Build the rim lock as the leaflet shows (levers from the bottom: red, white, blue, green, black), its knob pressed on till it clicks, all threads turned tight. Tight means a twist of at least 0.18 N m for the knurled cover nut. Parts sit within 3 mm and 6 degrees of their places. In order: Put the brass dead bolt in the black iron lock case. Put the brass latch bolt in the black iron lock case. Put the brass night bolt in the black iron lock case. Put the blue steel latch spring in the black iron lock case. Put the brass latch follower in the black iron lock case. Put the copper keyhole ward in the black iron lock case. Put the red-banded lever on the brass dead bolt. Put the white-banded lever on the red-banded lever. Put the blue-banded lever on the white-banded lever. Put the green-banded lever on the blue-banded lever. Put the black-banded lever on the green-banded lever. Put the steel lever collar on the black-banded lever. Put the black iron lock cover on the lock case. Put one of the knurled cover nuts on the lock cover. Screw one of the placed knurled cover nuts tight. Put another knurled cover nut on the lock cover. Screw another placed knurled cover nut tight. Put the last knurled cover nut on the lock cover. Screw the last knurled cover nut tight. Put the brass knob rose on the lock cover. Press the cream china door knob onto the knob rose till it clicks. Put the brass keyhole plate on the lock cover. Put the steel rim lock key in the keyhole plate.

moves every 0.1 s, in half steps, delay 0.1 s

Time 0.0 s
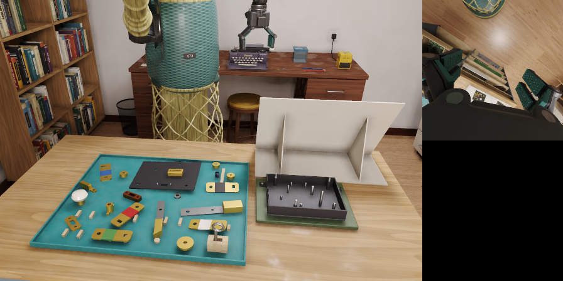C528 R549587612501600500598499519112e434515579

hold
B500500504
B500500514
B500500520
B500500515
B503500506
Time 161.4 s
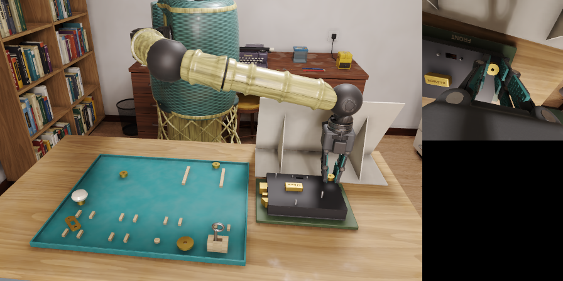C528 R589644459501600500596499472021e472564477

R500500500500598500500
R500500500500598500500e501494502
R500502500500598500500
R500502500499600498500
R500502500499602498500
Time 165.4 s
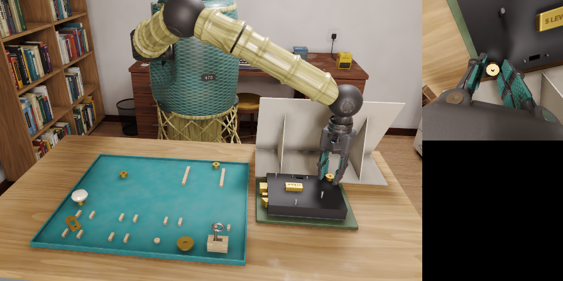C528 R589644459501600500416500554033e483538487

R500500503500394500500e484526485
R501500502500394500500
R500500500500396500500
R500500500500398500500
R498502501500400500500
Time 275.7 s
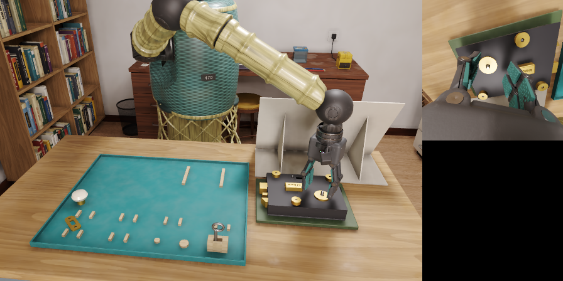C528 R573640440501600500420501560057e474531487

R391498505
R390504507e416466501
R390504507
R392502506
R389502506
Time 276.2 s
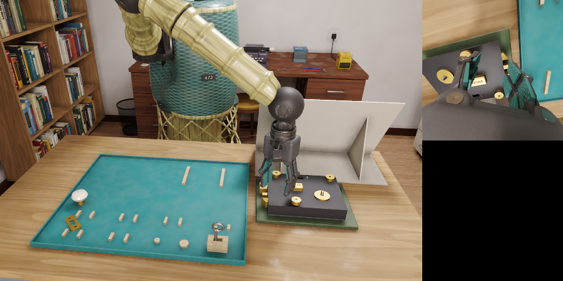C528 R544640442501600500420501560057e450520486

R389504506
R393504508
R393504508
R392502506
R392502506
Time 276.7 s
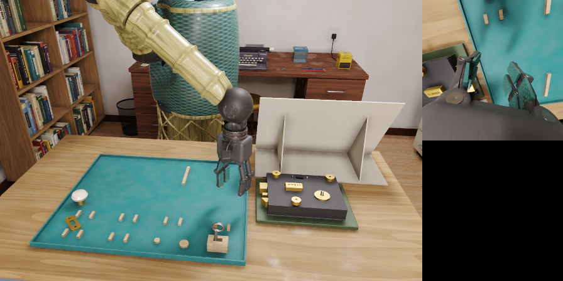C528 R513641443501600500420501560057e425515489

R392504506
R393504508
R392502506
R392502506
R395504507
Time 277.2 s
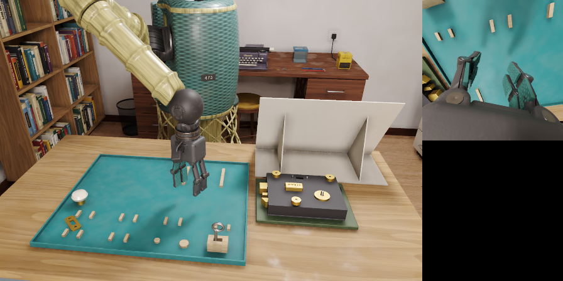C528 R483642445501600500420501560057e399513496

R393504508
R392502506
R394502505
R395502507
R393502508
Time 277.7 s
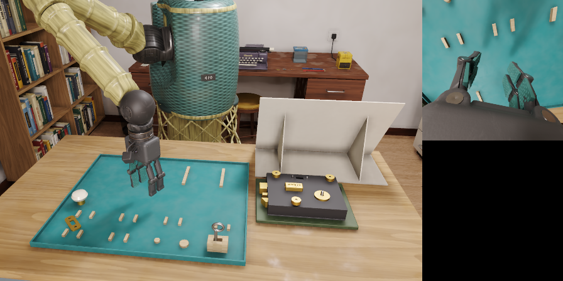C528 R453643446501600500420501560057e375516507

R392502506
R392504506
R394504505
R399502506
R406502505501500504500
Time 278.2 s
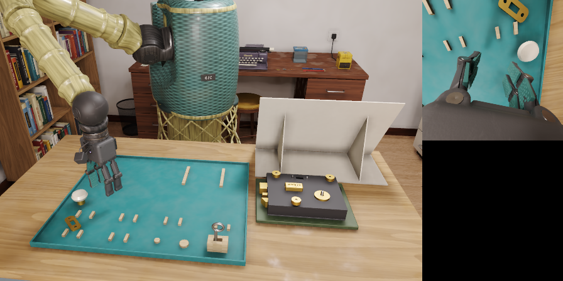C528 R423644448502600500420501560057e352522522

R427500503
R453500501
R478498501
R493498500
R500498500
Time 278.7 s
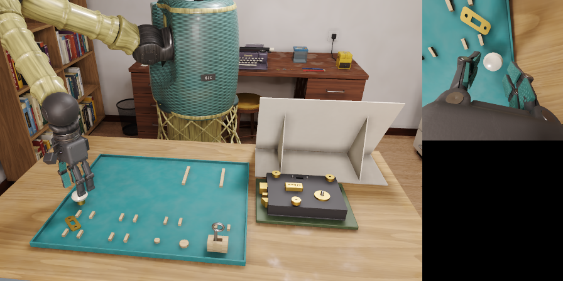C528 R405644449500600500420500560057e341526531

hold
hold
hold
R500508497
R501518494499500498500
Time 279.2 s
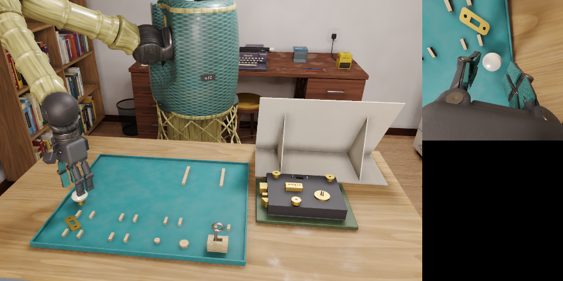C528 R405645449500600500420500560057e342526531

R500526497
R500530500
R501528502
R503522500
R501512502
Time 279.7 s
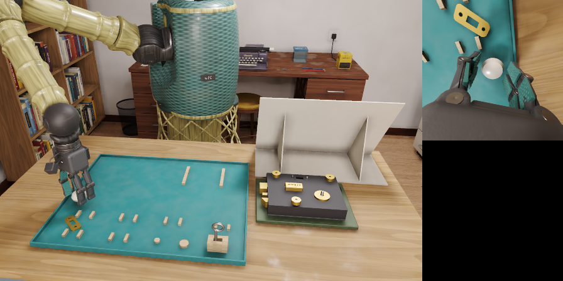C528 R405652448501600500420501560057e342529528

hold
hold
R502498499500500500472
hold
hold
